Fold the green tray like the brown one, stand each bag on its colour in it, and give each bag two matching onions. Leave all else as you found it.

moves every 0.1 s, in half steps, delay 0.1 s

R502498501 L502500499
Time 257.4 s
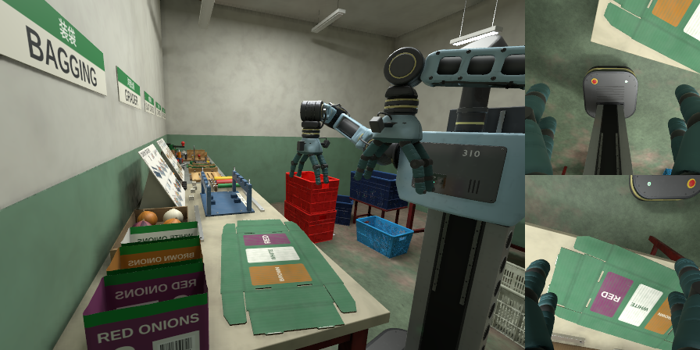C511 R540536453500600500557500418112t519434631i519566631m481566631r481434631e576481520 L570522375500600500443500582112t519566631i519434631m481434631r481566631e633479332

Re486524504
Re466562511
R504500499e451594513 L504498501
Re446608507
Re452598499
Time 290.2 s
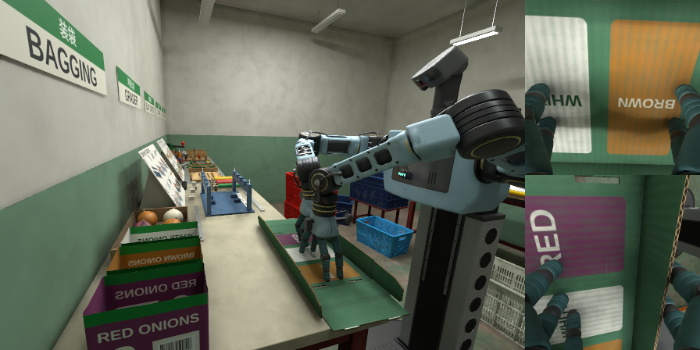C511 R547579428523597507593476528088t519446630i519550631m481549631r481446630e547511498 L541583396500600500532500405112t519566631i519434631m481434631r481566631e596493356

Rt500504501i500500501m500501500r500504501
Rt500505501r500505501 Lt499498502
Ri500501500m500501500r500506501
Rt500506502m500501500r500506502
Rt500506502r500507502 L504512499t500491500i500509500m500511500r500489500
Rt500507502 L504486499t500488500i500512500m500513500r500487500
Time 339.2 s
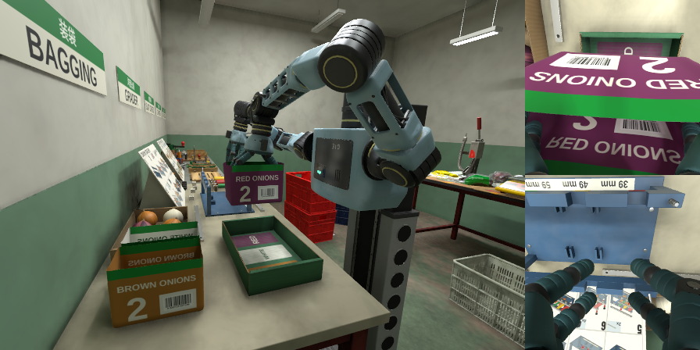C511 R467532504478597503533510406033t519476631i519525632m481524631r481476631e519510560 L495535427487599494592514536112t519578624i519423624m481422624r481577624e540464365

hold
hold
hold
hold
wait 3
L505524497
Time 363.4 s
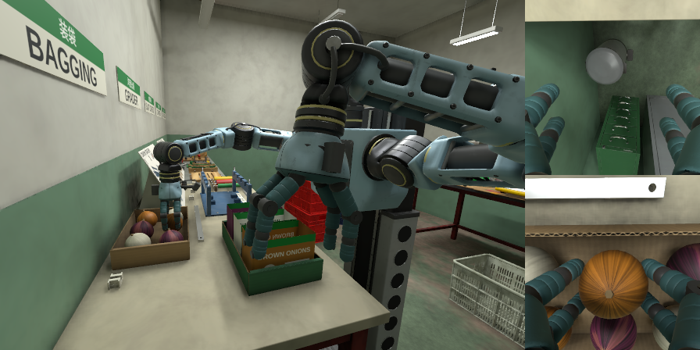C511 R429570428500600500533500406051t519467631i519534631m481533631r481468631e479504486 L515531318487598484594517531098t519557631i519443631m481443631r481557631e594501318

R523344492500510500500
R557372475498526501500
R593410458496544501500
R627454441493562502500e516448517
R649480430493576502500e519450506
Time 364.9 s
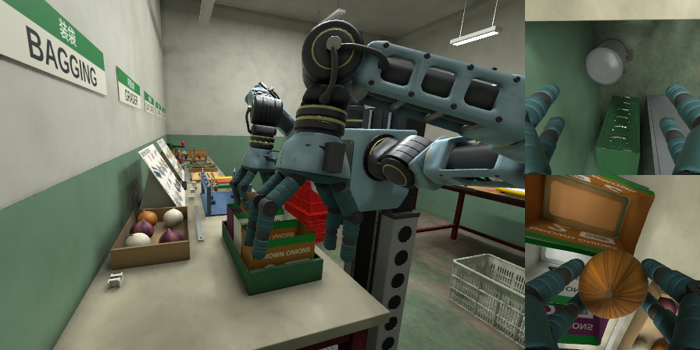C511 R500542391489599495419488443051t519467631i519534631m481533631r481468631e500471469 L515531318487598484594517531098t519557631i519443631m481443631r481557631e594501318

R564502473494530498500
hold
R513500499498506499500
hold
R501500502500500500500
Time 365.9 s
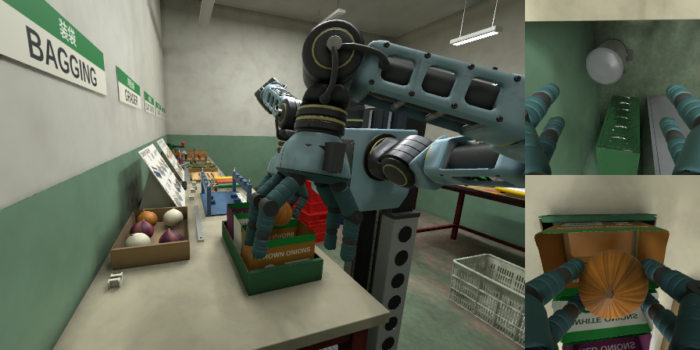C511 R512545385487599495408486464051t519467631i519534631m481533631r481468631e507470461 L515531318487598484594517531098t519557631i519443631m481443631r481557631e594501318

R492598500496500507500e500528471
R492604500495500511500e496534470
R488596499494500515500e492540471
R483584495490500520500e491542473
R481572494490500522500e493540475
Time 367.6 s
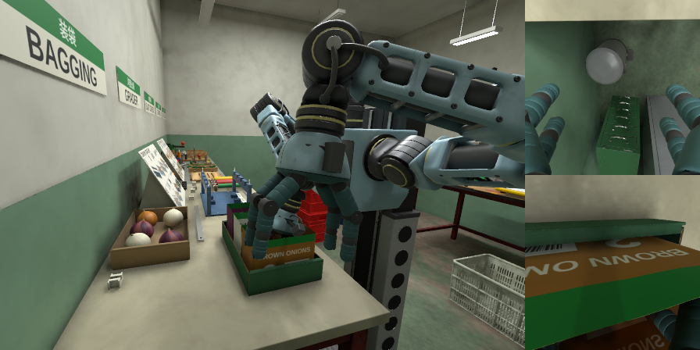C511 R506575382468594487413465465053t519466631i519535631m481534631r481467632e504483452 L515531318487598484594517531098t519557631i519443631m481443631r481557631e594501318

R501468502497500503500t500492500i500508500m500508500r500490500e484504512
R511448505503500488500t500494500i500505500m500506500r500492500e471510523
R522420510512502474500t500497500m500503500r500495500e463508533
R529396515514500465500e469498535
R532374518514500465500
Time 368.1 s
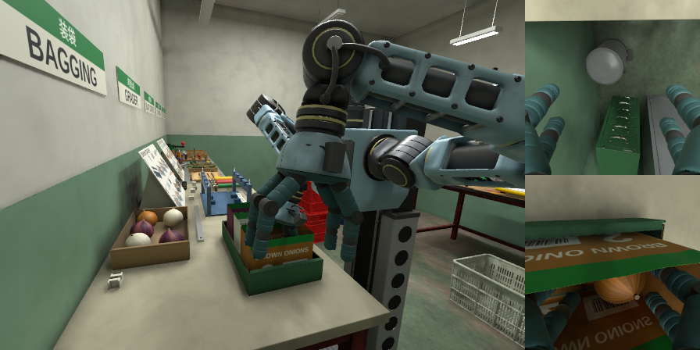C511 R506567382469594487413466465067t519458631i519541631m481542631r481458632e500484455 L515531318487598484594517531098t519557631i519443631m481443631r481557631e594501318

R526366518512498472500
R499384525507488483500
R466414532500474492500
R418452545494454498500
R381478560491436504500e439516605
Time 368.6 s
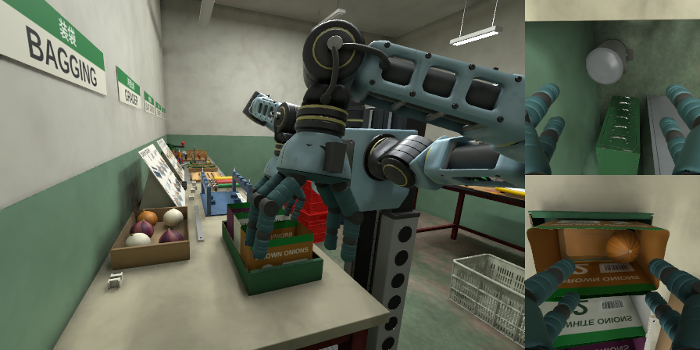C511 R509544386486599493410484459068t519458631i519541631m481542631r481458632e496480464 L515531318487598484594517531098t519557631i519443631m481443631r481557631e594501318

R355496569488422505500e434532622
R344504574485416508500e438546628
R339506575485412508500e448558624
R337506576483410510500e459566613
R337506576483408510500e471570596
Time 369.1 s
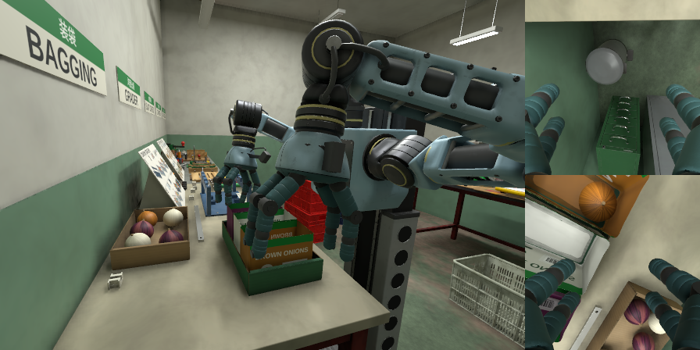C511 R482542398491597477442477422068t519458631i519541631m481542631r481458632e483486488 L515531318487598484594517531098t519557631i519443631m481443631r481557631e594501318

R337506576483408510500e480566571
R337506576485410510500e486560542
R340508573485412510500e489554509
R358520559485422508500e490550478
R384538542488436507500e492544456
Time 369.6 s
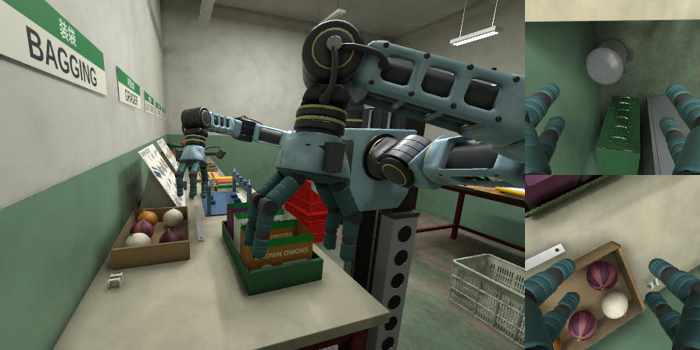C511 R446543415506593464506464407068t519458631i519541631m481542631r481458632e479501501 L515531318487598484594517531098t519557631i519443631m481443631r481557631e594501318

R428568511492456506500
R466592486495474505500
R494594469
R507578469
R509548477
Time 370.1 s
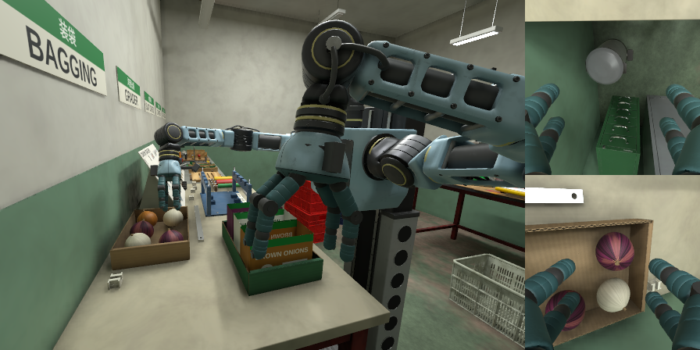C511 R433556416514591462530459414068t519458631i519541631m481542631r481458632e478509494 L515531318487598484594517531098t519557631i519443631m481443631r481557631e594501318

R507524490
hold
hold
hold
R508516494508500502500
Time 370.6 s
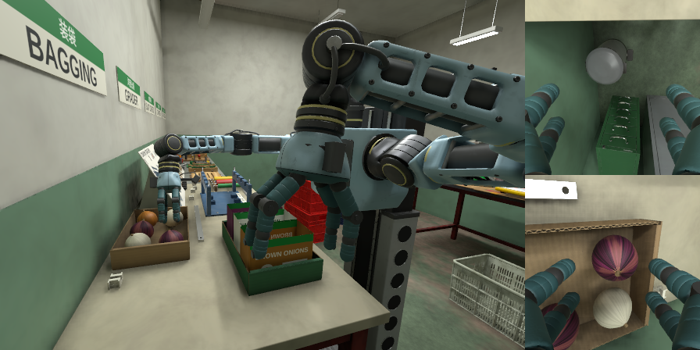C511 R434563413513591462530459414068t519458631i519541631m481542631r481458632e478512492 L515531318487598484594517531098t519557631i519443631m481443631r481557631e594501318

R513532485511500505500
R515552477513500506500
R513562475
R510560478e505520468
R509552484502500501500
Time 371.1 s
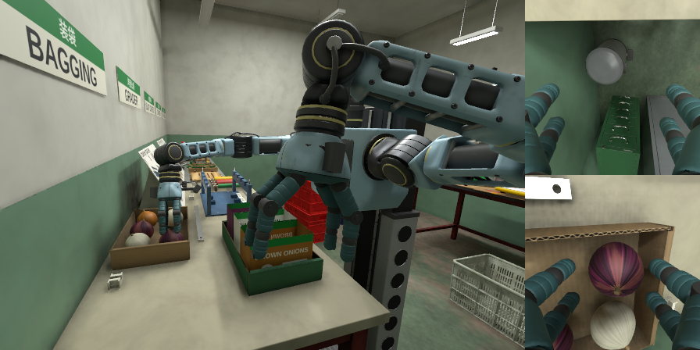C511 R436571409511594467531465411068t519458631i519541631m481542631r481458632e478514488 L515531318487598484594517531098t519557631i519443631m481443631r481557631e594501318

R507532491
R505516497
hold
hold
hold
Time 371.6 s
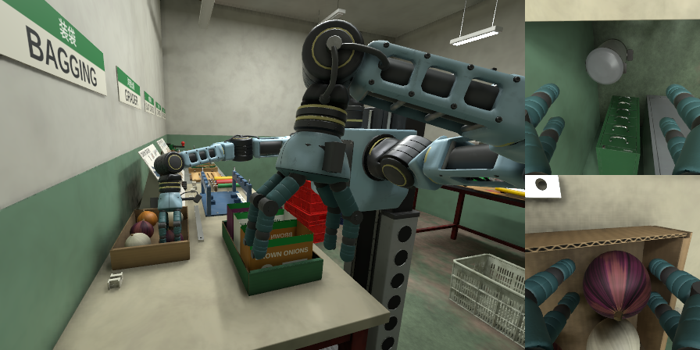C511 R437577407511594468531466411068t519458631i519541631m481542631r481458632e479517484 L515531318487598484594517531098t519557631i519443631m481443631r481557631e594501318

Rt500505500i500495500m500495500r500504500
hold
Rt500505500
Rt500505500i500501500m500501500r500504500
Rt500505500i500501500m500501500r500504500
Rt500505500r500504500
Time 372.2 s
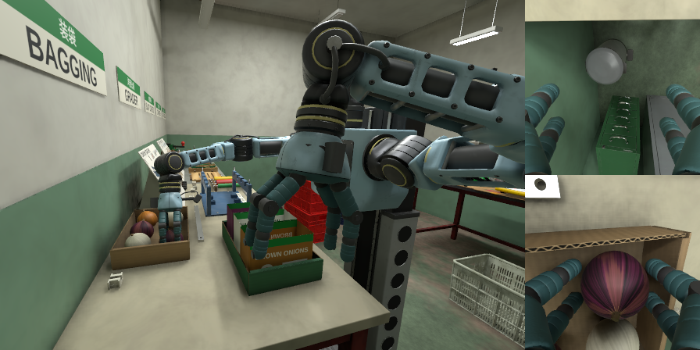C511 R437577407511594468531466411058t519465631i519539631m481539631r481462632e479517484 L515531318487598484594517531098t519557631i519443631m481443631r481557631e594501318

Rt500505500r500505500
Rt500505500r500505500
Rt499500500r500505500
Rr500505500
Rt500499500r500506500
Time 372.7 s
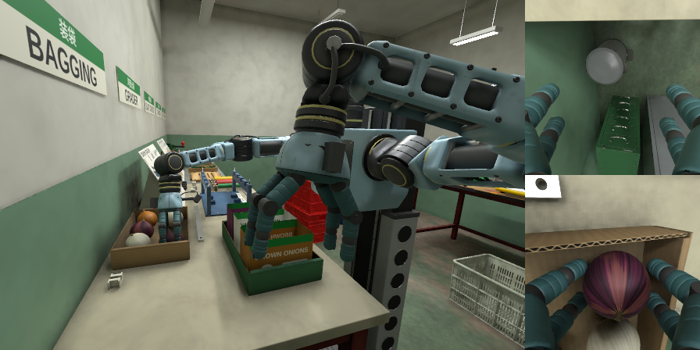C511 R437577407511594468531466411055t519469631i519540631m481540631r481468632e479517485 L515531318487598484594517531098t519557631i519443631m481443631r481557631e594501318

Rt500505499i500494499m500494499r500506498
Rt500509498i500487499m500487499r500512497
Rt500512497i500482497m500481497r500518495
R501494504i500482498m500482498
R499476510
R496450520
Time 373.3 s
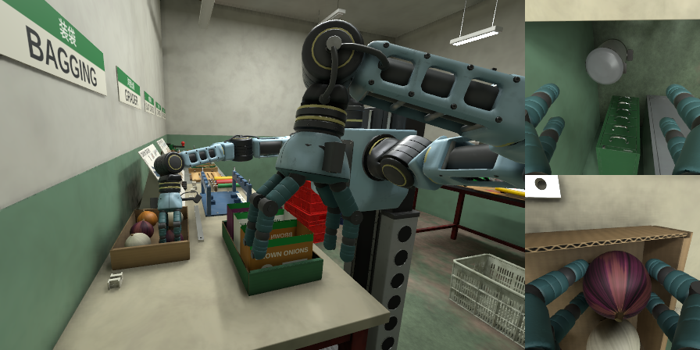C511 R437577407511594468531466411051t519471630i519538631m481538631r481471631e479517485 L515531318487598484594517531098t519557631i519443631m481443631r481557631e594501318

R492410527
R493376533
R498350535500504500500e499430525
R513342533502512499500
R548366535505536497500
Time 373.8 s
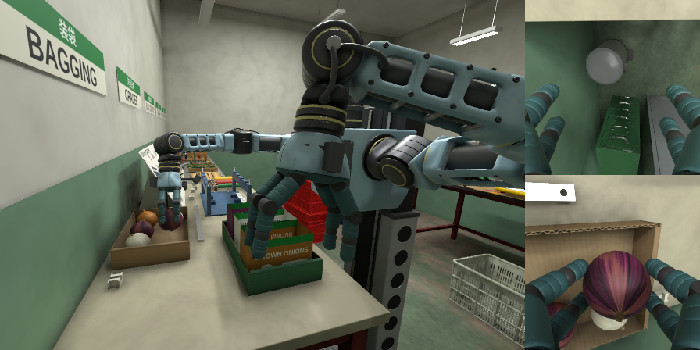C511 R435559412511594468531466411051t519471630i519538631m481538631r481471631e478509489 L515531318487598484594517531098t519557631i519443631m481443631r481557631e594501318

R591404537509564496500
R633448542512594493500e514442602
R664478545515614492500e522440591
R680498545517628490500e525440565
R685506545518632488500e526438532
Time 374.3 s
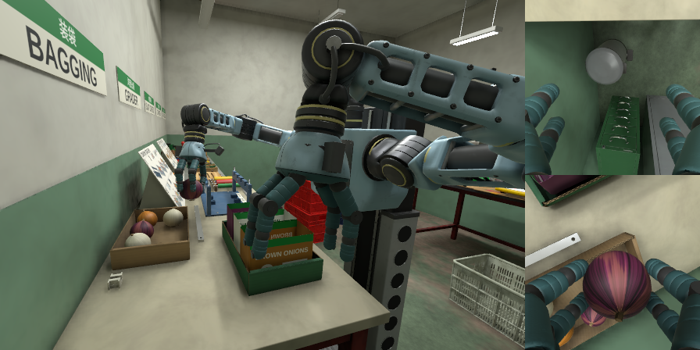C511 R453541419499596472487472405051t519471630i519538631m481538631r481471631e480495506 L515531318487598484594517531098t519557631i519443631m481443631r481557631e594501318

R680508541518630488500e524436503
R669508540515622490500e524438482
R641506536515600492500e518448472
R608506529512576495500e515460471
R565504519507546496500e508476479
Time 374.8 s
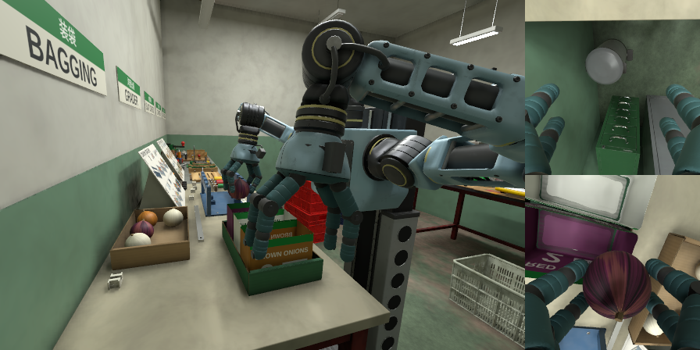C511 R487542426487599489417483446051t519471630i519538631m481538631r481471631e485483508 L515531318487598484594517531098t519557631i519443631m481443631r481557631e594501318

Re505488489
hold
R505500504
hold
hold
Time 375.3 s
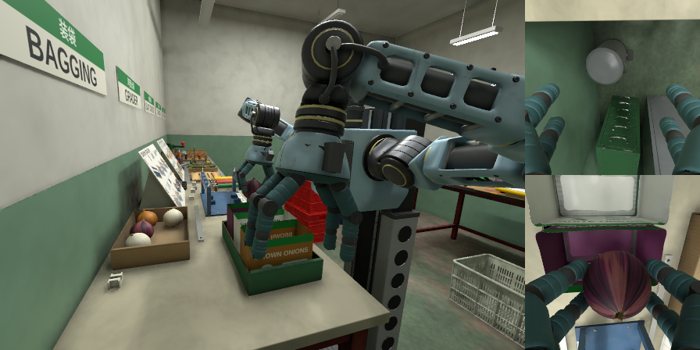C511 R495542428487599495408486463051t519471630i519538631m481538631r481471631e487480506 L515531318487598484594517531098t519557631i519443631m481443631r481557631e594501318

R501518502
R499542502
R498572501499500502500
R496592501497500503500
R494602498495500509500
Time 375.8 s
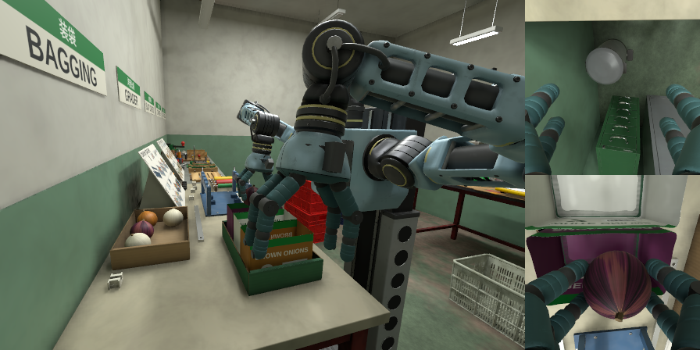C511 R495550428487599495408486463051t519471630i519538631m481538631r481471631e486482505 L515531318487598484594517531098t519557631i519443631m481443631r481557631e594501318

R492602498494500513500e484528477
R487592496493500519500e487524473
R483578495490500522500e491518474
R481566494489500524500e493516475
R483554495490500522500e494514477
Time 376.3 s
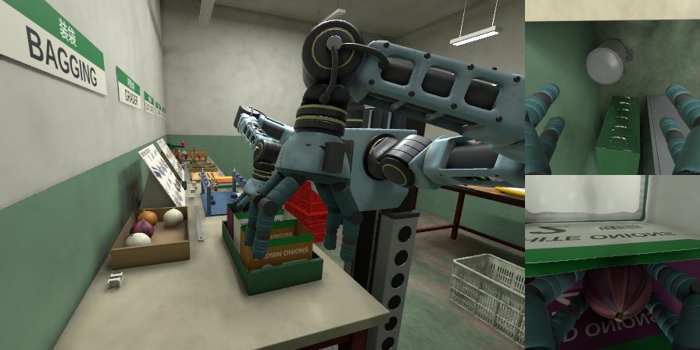C511 R492569427476597491410475464051t519471630i519538631m481538631r481471631e482488500 L515531318487598484594517531098t519557631i519443631m481443631r481557631e594501318

R490536497
hold
hold
hold
hold
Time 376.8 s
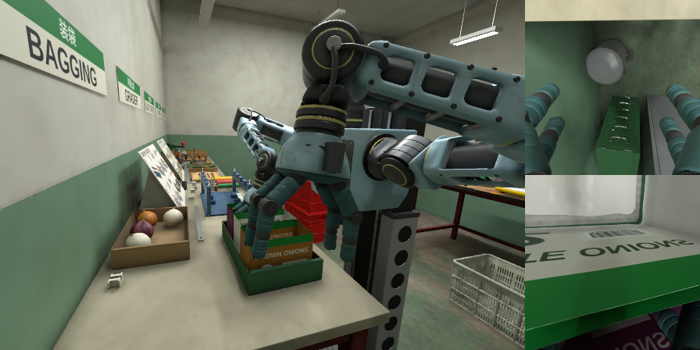C511 R490575426469594488412467465051t519471630i519538631m481538631r481471631e481490497 L515531318487598484594517531098t519557631i519443631m481443631r481557631e594501318

R499496502499500504500t500505499i500491499m500491499r500508498
R498494501496500505500t500501500i500501500m500501500r500501500
R494490500495500511500t500498500i500502500m500502500r500498500
R494484500494500513500t500496500i500504500m500504500r500496500
R501466502499500504500t500488500i500508500m500508500r500488500
R510444507506500487500i500505500m500505500r500489500
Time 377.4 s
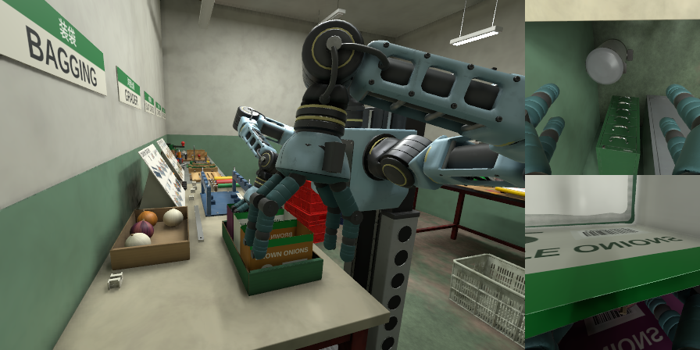C511 R489573426464592486414461466058t519468630i519541631m481541631r481468631e482489497 L515531318487598484594517531098t519557631i519443631m481443631r481557631e594501318

R524412511512500472500t500493500i500499500m500499500
R533386516515500463500r500497500e517464542
R533366516514498465500e522460540
R521362514513494470500
R484388512517476478500
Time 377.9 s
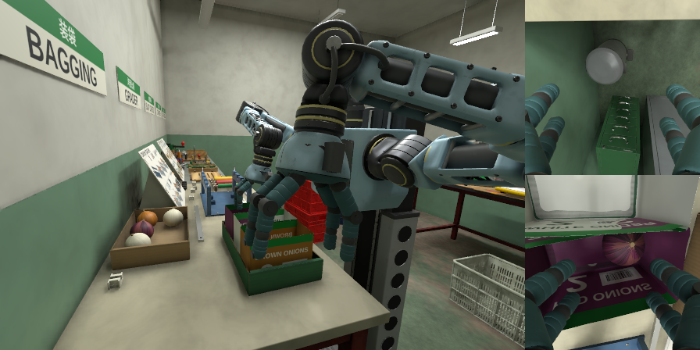C511 R494554428481598493409480464068t519458631i519542631m481542631r481458631e485483503 L515531318487598484594517531098t519557631i519443631m481443631r481557631e594501318

R441424510521456483500
R387462509530430484500
R349488511536408483500e480534461
R324502510543392481500e479536436
R316508512545382482500e483534414
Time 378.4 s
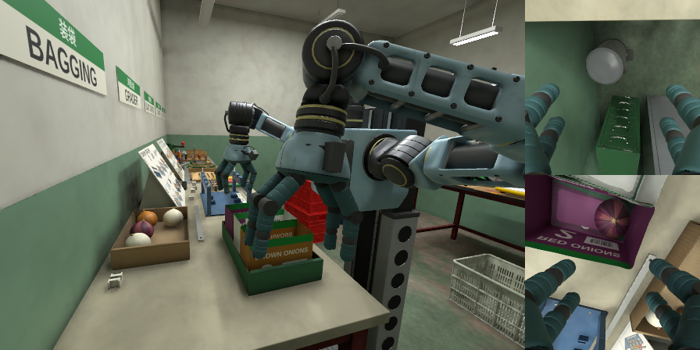C511 R477542430494600506430500429067t519458631i519542631m481542631r481458631e484484504 L515531318487598484594517531098t519557631i519443631m481443631r481557631e594501318

R314510511545380482500e490534395
R315512514545380482500
R322520518542388483500
R337532524537400486500
R375564537527426491500
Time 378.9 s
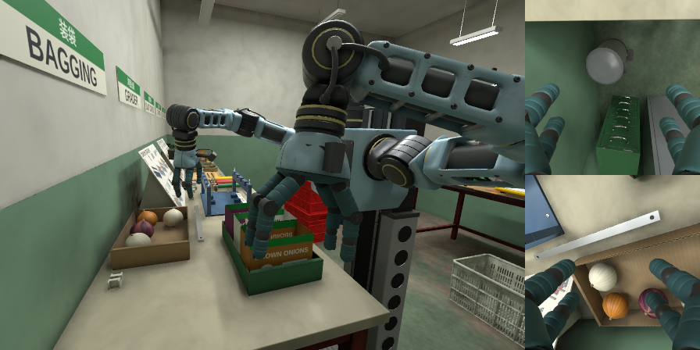C511 R439544432494595531504532405067t519458631i519542631m481542631r481458631e482492484 L515531318487598484594517531098t519557631i519443631m481443631r481557631e594501318

R413590548520452497500
R449598548
R471586542e489536518
R488556528e492518512
R496530515499498502500
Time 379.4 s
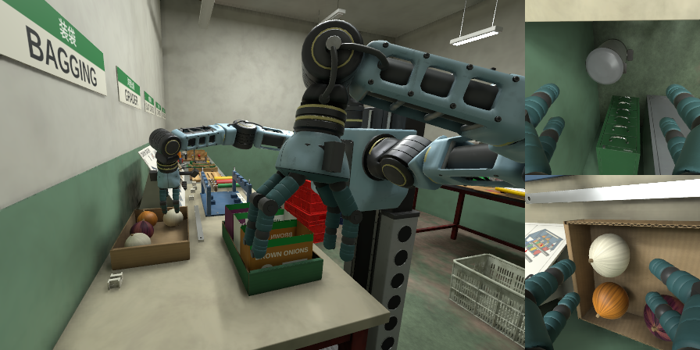C511 R424560441487591539530541414067t519458631i519542631m481542631r481458631e481502477 L515531318487598484594517531098t519557631i519443631m481443631r481557631e594501318

R500510506
hold
hold
hold
R501516513506500502500
R498534520511500505500
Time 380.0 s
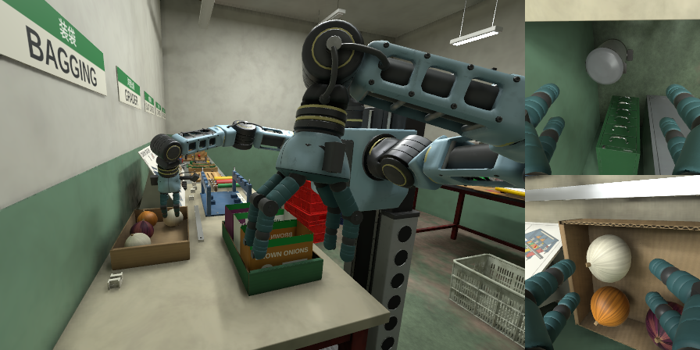C511 R424563441486591538531541414067t519458631i519542631m481542631r481458631e481503479 L515531318487598484594517531098t519557631i519443631m481443631r481557631e594501318

R496554530513500506500
R493562533
R493560533
R492550529
R496532520
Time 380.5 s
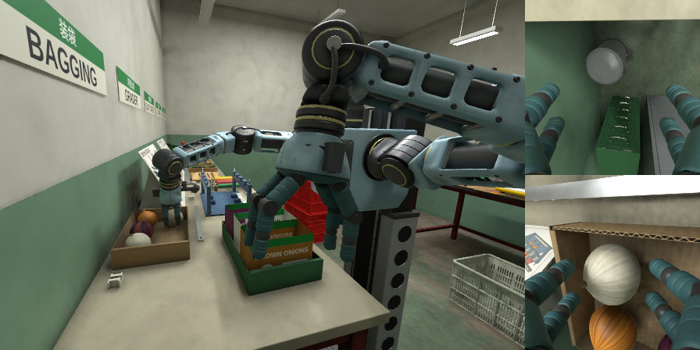C511 R422574447484588544529547417067t519458631i519542631m481542631r481458631e480509480 L515531318487598484594517531098t519557631i519443631m481443631r481557631e594501318

hold
hold
hold
hold
Rt500506501i500495500m500495500r500505500
hold
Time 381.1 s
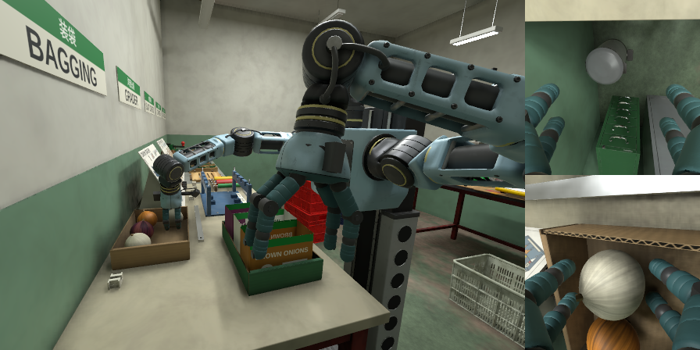C511 R422576448484588544529547417067t519459631i519542631m481542631r481458631e479510481 L515531318487598484594517531098t519557631i519443631m481443631r481557631e594501318

Rt500505500i500495500m500495500r500505500
Rt500505500i500495500m500495500r500505500
Rt500505500i500495500m500495500r500505500
Rt500505500i500495500m500495500r500505500
Rt500499500i500495500m500495500r500505500
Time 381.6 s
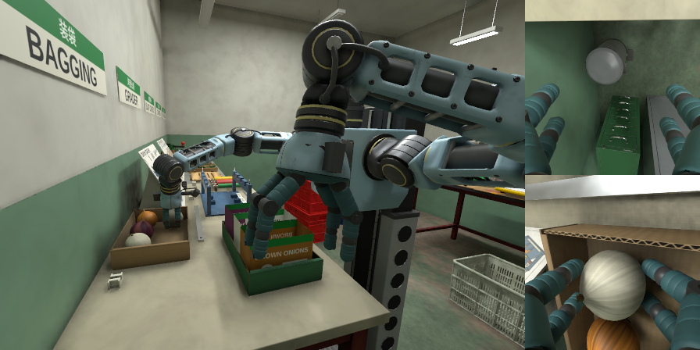C511 R422576448484588544529547417051t519467631i519534631m481535631r481466631e479510481 L515531318487598484594517531098t519557631i519443631m481443631r481557631e594501318

Rt500499500i500499500m500500499r500500499
Rt500505499i500494499m500494499r500506499
Rt500511498i500488498m500487498r500513498
R501496502t500513498i500483497m500482497r500519497
R504480495t500512498
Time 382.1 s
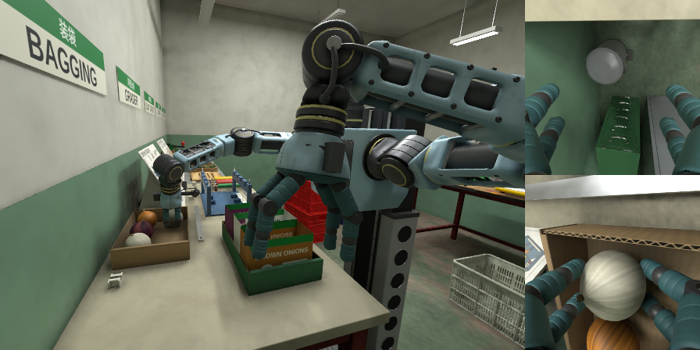C511 R422576448484588544529547417048t519469631i519532631m481533631r481468631e479510481 L515531318487598484594517531098t519557631i519443631m481443631r481557631e594501318

R509458484
R513422470m500482497r500516497
R517390461i500483496
R519360462500502500500e519442464
R527348464498506501500e522432467
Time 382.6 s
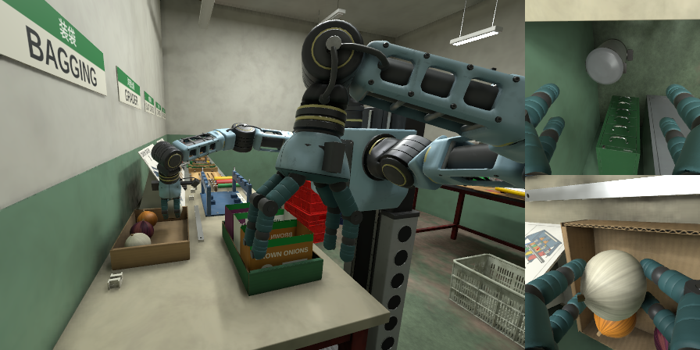C511 R423564443484588544529547417047t519469631i519532631m481533631r481468631e480505479 L515531318487598484594517531098t519557631i519443631m481443631r481557631e594501318

R551362460493518504500
R581392457486536506500
R614434450476556510500
R640468447469572512500
R655490445465584515500e497472547
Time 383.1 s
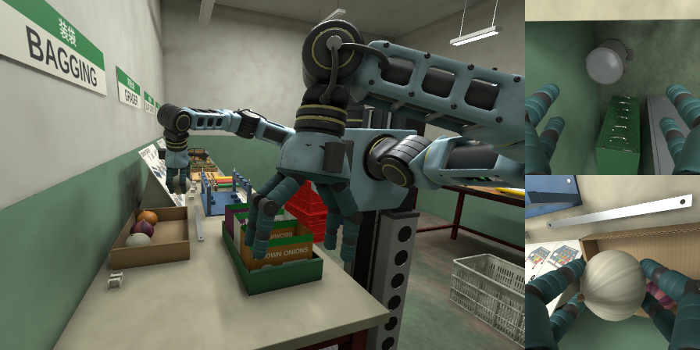C511 R437541433489591539509540409047t519469631i519532631m481533631r481468631e484493477 L515531318487598484594517531098t519557631i519443631m481443631r481557631e594501318

R664498443462590516500e497474545
R666502444460594516500e501474540
R668504442459594513500e503476532
R668504442459594513500
R668504442459592513500
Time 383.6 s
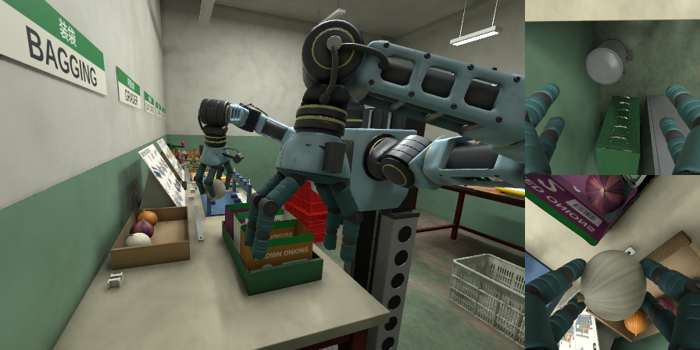C511 R469541420494598518449513415047t519469631i519532631m481533631r481468631e484487486 L515531318487598484594517531098t519557631i519443631m481443631r481557631e594501318

R663504445461588512500
R654504448464580510500e523464479
R629504458471566508500e524464474
R599504468477550506500
R561504482485530502500
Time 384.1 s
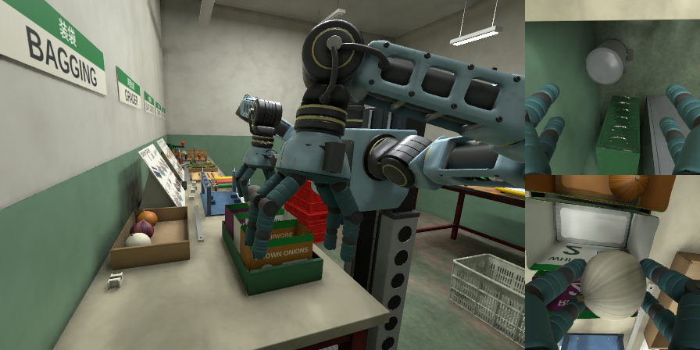C511 R499542409488599499412489454047t519469631i519532631m481533631r481468631e487480484 L515531318487598484594517531098t519557631i519443631m481443631r481557631e594501318

hold
hold
hold
hold
hold
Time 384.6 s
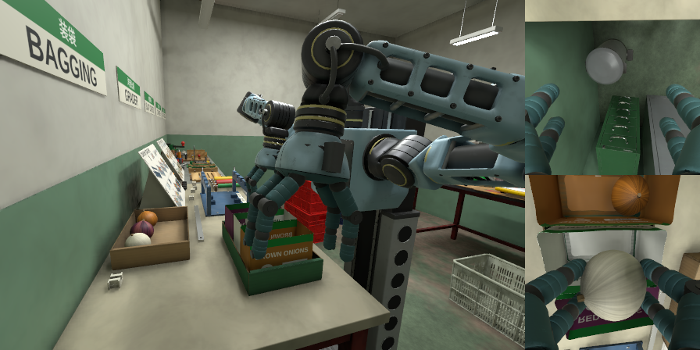C511 R504543407487599495408487464047t519469631i519532631m481533631r481468631e489478482 L515531318487598484594517531098t519557631i519443631m481443631r481557631e594501318

R498518499
R494540498
R492570498499500502500
R492592500498500506500
R490602499495500509500e492528477
R490602499494500513500e497524474
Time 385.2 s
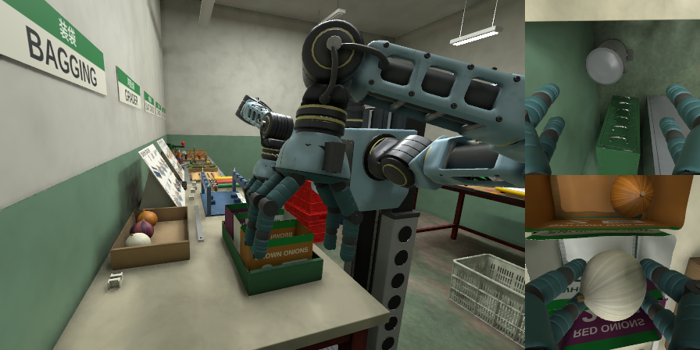C511 R502554406486599495408485464047t519469631i519532631m481533631r481468631e487483479 L515531318487598484594517531098t519557631i519443631m481443631r481557631e594501318

R487590496491500518500
R483580495490498522500
R481566494489500524500
R483554495490500522500
R488534497
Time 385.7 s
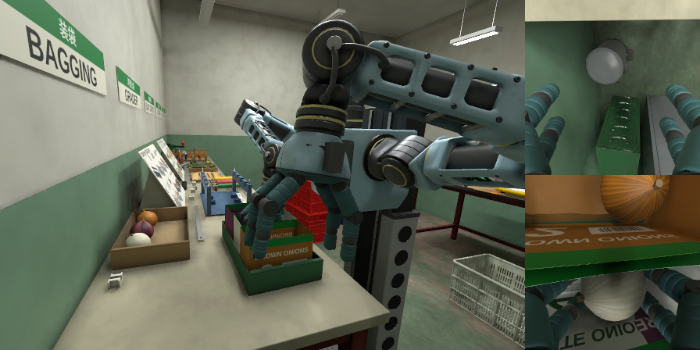C511 R499570405475596490410473465047t519469631i519532631m481533631r481468631e487485475 L515531318487598484594517531098t519557631i519443631m481443631r481557631e594501318

R494518498
hold
hold
hold
R501496502499500504500t499508499i501487498m501487498r501512498
R499494502498500506500t500503499i500496499m500495499r500504499
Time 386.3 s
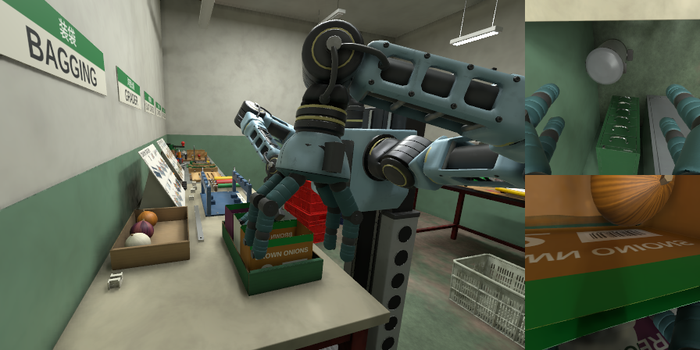C511 R497575404469594488412466466047t519469631i519532631m481533631r481468631e488487472 L515531318487598484594517531098t519557631i519443631m481443631r481557631e594501318

R496490501497500512500t500499500i500501500m500501500r500499500
R494482500494500513500t500497500i500503500m500503500r500497500
R499466502499500504500t500495500i500505500m500505500r500495500
R511444505505500489500t500490500i500510500m500510500r500491500e500478523
R524416511512500472500t500492500i500508500m500506500r500493500e496478536
